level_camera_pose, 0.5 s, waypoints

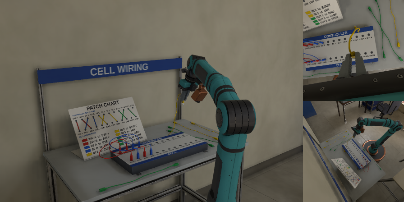R 174 373 1570, -25 91 34, 79 0 61, 11. Camera 694, 0 24 97, 100 2 0
R544593642475591534579500561011

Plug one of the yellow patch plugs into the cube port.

R517633622460579547576501564000
